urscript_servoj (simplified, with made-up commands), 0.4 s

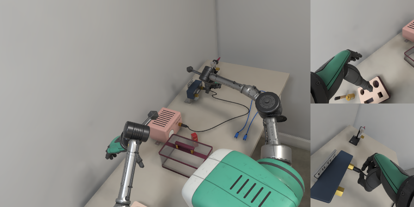R joints -10 122 30 63 81 -78 88, 628 -638 68, 18 0 -98, 1 -100 0, 0, tips 17 36 107, 19 56 107, 7 44 67, -10 41 59, -21 41 52. L joints 156 24 -78 81 90 -103 57, 564 49 279, 0 0 -100, -100 0 0, 96, tips 15 12 123, 21 -106 124, 4 -106 125, -13 -107 122, -28 -104 102. Torso joints 37. Base. Camera -24 454 1053, 55 -56 -62, -79 -59 -17
right: servoj([-0.1718, 2.1294, 0.5238, 1.1053, 1.4203, -1.3603, 1.5336])
right: rq_move(255)
right: set_thumb([0.017, 0.036, 0.107])
right: set_index([0.019, 0.056, 0.107])
right: set_middle([0.007, 0.044, 0.067])
right: set_ring([-0.010, 0.041, 0.059])
right: set_little([-0.021, 0.041, 0.052])
left: servoj([2.7249, 0.4255, -1.3565, 1.4153, 1.5736, -1.8062, 0.9944])
left: rq_move(0)
left: set_thumb([0.015, 0.012, 0.123])
left: set_index([0.021, -0.106, 0.124])
left: set_middle([0.004, -0.106, 0.125])
left: set_ring([-0.013, -0.107, 0.122])
left: set_little([-0.028, -0.104, 0.102])
set_torso([0.037])
set_base([0.000, 0.000, 0.0000])

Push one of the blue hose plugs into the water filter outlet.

right: servoj([-0.0887, 2.1049, 0.5197, 1.1427, 1.4041, -1.3979, 1.4831])
right: rq_move(226)
right: set_thumb([0.018, 0.028, 0.107])
right: set_index([0.017, 0.065, 0.108])
right: set_middle([0.006, 0.043, 0.074])
right: set_ring([-0.010, 0.041, 0.066])
right: set_little([-0.021, 0.039, 0.059])
left: servoj([2.7253, 0.4259, -1.3562, 1.4164, 1.5740, -1.8067, 0.9954])
set_base([0.000, 0.000, -0.0003])
